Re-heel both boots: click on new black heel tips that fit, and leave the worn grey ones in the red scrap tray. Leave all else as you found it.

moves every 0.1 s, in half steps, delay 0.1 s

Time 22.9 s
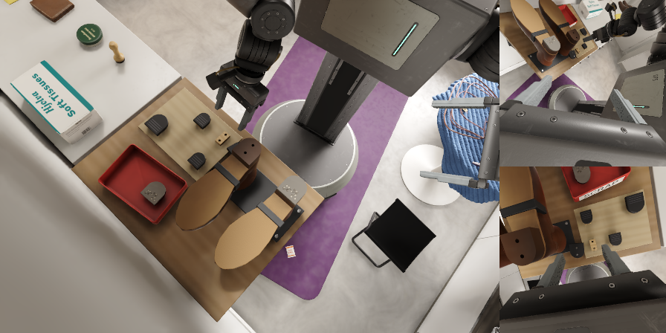C570 R501680346474593475429499571069e476580370 L587621309435567536511461591110e685613279

R536590506491508512500e641524390
R535582499492508510500e625546408
R533572494493506506500
R527564491496504505500
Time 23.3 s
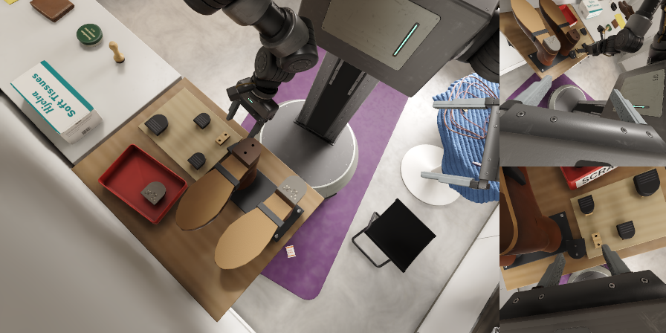C570 R508696346466590471433498574069e497586354 L588621309435566536511461591110e685613279

R519548490497502503500
R517536490
R512524492
R506514496
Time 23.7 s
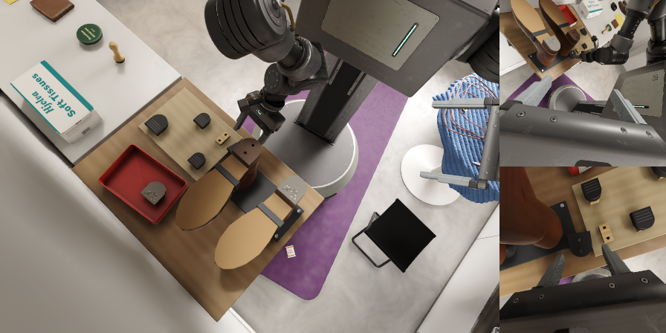C570 R513707344464588470434499575069e508599345 L587621309435566536511461591110e685613279

R501508498
hold
R502504501
hold
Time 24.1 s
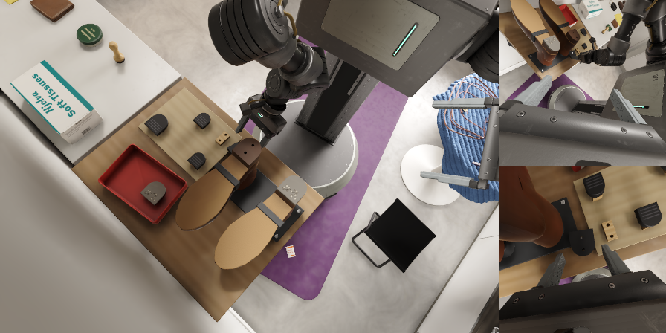C570 R513708344464588470434499575069e508600345 L587621309435566536511461591110e685613279

hold
hold
hold
R491514494500502500497e481510503
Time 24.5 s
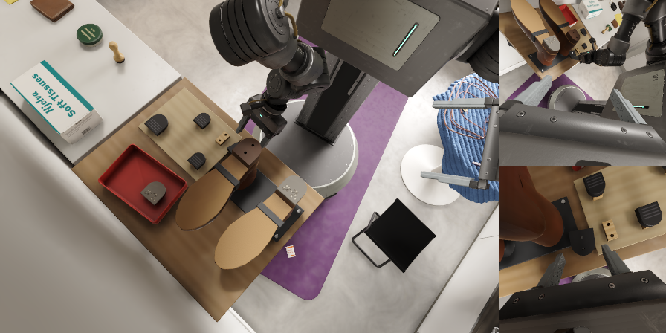C570 R513708344464588470434499575069e508600344 L587621309435566536511461591110e685613279

R485526490500504500500e460530503
R480536486e457538505
R478538485498504499500e464532505
R482532486
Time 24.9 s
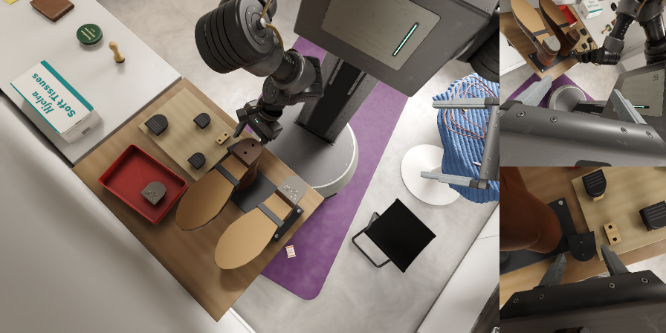C570 R510713342463588470436499577066e502606345 L587621309435566536511461591110e685613279

R488522491
R495512496
hold
hold
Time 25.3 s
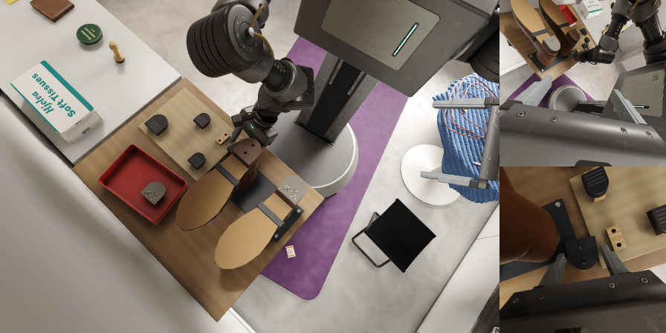C570 R508716340463588470437499577066e498611345 L587621309435566536511461591110e685613279

R500502500500500500475
hold
hold
hold
hold
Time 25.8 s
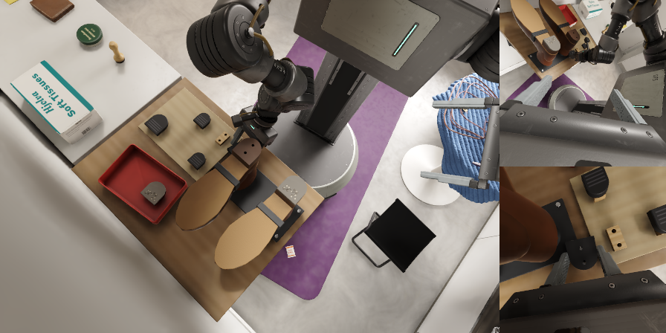C570 R508716340463588470437499577051e498611345 L587621309435566536511461591110e685613279

hold
R501492507
R503478514500498500500
R492464520500496500500
R478454523500492500500
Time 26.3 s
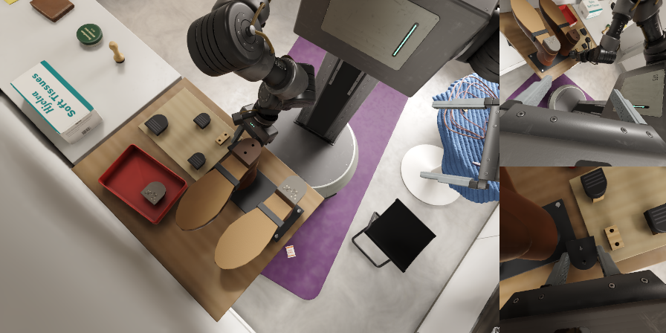C570 R509713342463588470436499577050e498607346 L587621309435566536511461591110e685613279

R465442518497484501500
R458432509496474500500 L495502502
R458430498496468500500e417412579 L480506503505500498500
R461434489496464500500e443384589 L461512502511500494492
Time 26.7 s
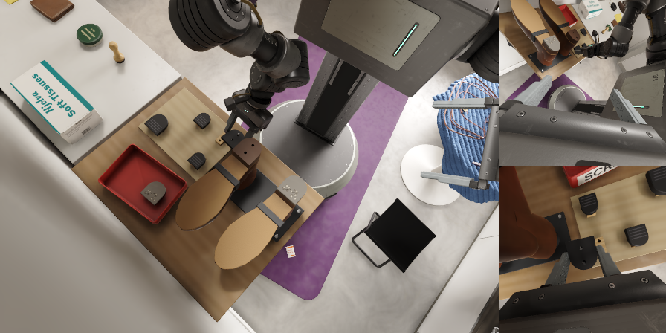C570 R503703344466587465428500570050e490598352 L587621309435566536511461591110e685613279

R468438483496464500500e450388599 L435518500516500491500
R473442476494464500500e416432615 L416524499522498489478
R477446476496464500500e381482627 L402526498525498486500
R475452477496464500500e380512629 L394524496526498484482
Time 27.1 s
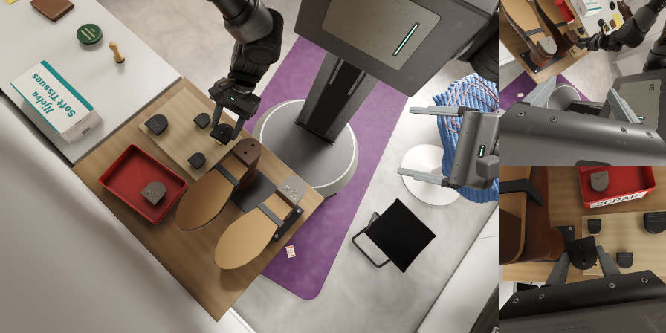C570 R496689341475586455413502550050e476581370 L576624309438565543508451587089e672614273

R474454479496464500500 L395524495526498484500
R478452479494464500500 L397524494527498487481
R485452477493464501500 L400522492527498487500
R488454476493464501500 L399522494527496487484
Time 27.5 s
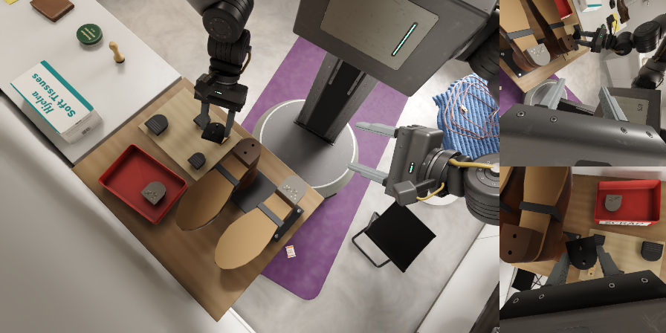C570 R491678336489584446403503525050e453585399 L552629308445562556501433574055e644616268

R487458478496464500500 L396522495527496487500
R487458480496464500500 L396524495527498487492
R488456480494464500500 L396524497527498487500
R491456479493464501500 L397524498525498486500
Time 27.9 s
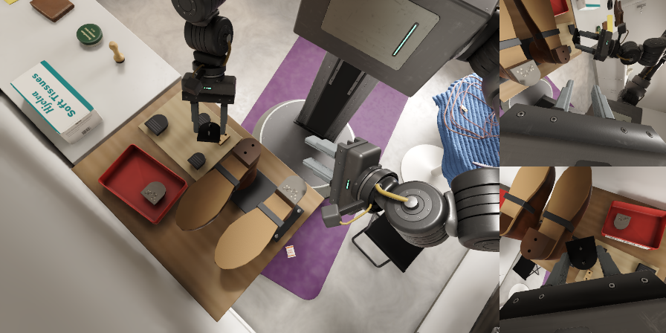C570 R489670332501582443400503503050e447588410 L534633307450556566494422562033e628618268

R492458482493464501500 L398524502525498486500
R492458482494464500500 L396524506527496487500
R493460484496464500500e499494530 L399526511526496489500
R495464485496468500500 L405528516523498490500
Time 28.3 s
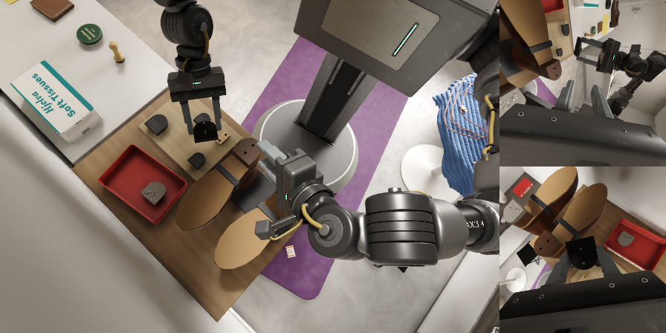C570 R487660328517579441403502475050e444590421 L511638308455547576483412545033e601617277

R498468488496472500500 L418528521514498493500
R500472489496476500500 L434526525
R500478494496480500500 L450522528
R502484494497484501500 L466518525
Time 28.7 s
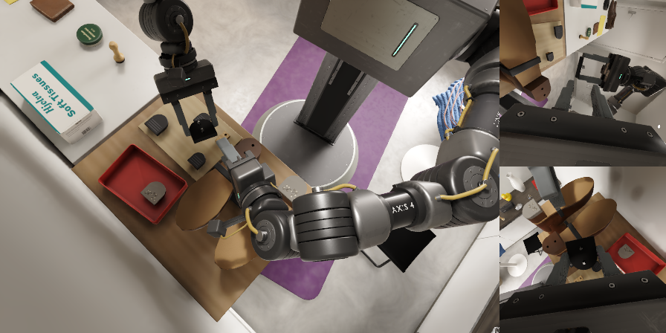C570 R486653326528578443410501457050e444590423 L495644312456543579479410537033e585617286

R501490496 L482514519
R501494496500494500500 L491510512
L495506507
hold
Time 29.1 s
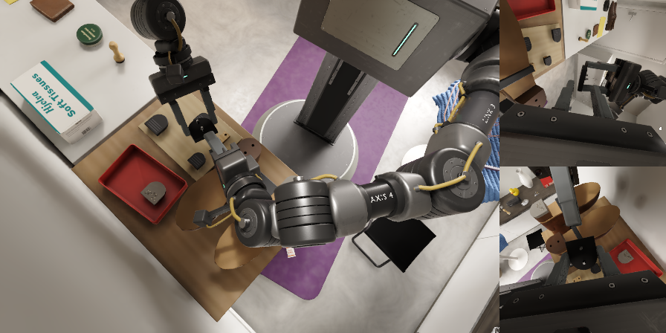C570 R486651325531577445413500451050e444590423 L492646316456543579479410537033e583618287

hold
hold
R502502501
hold
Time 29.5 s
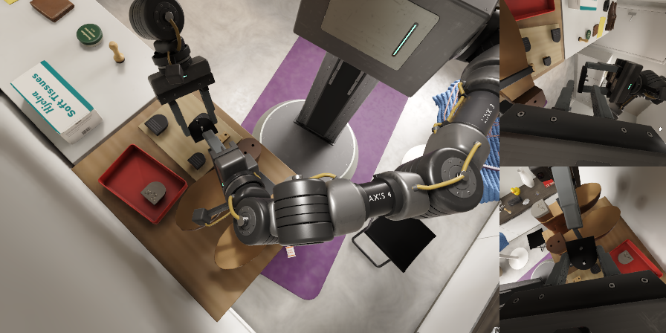C570 R486651325531577445413500451050e444590423 L491646316456543579479410537033e583618287

hold
hold
L498506506502500501500
L496508511502500501495
L493512517502500501500
